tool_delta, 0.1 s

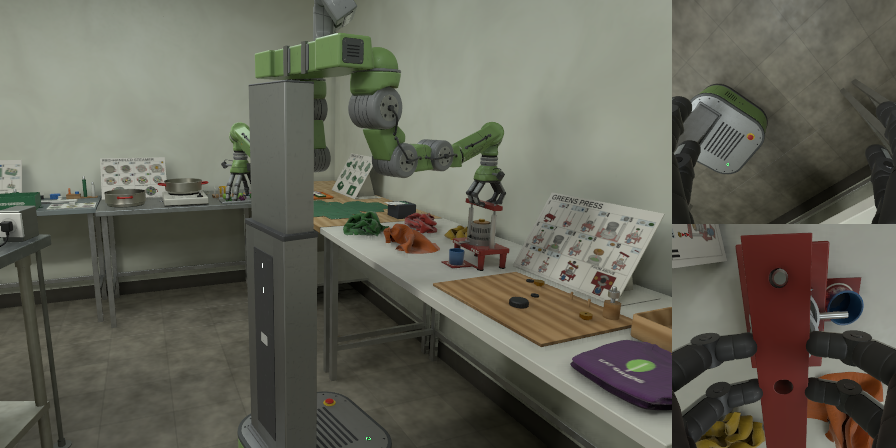R 542 314 1747, 0 100 2, -96 0 -28, 29, tips 19 -23 130, 18 21 130, -18 21 130, -18 -23 130. L -392 329 2040, 0 100 0, 36 0 93, 126, tips 18 74 147, 18 -74 147, -18 -74 147, -18 74 147. Base. Camera 530, 0 22 98, 100 -1 0

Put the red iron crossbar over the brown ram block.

R500501497500500500485t500507497i500487495m500486492r500517491 L500500500 B500500500
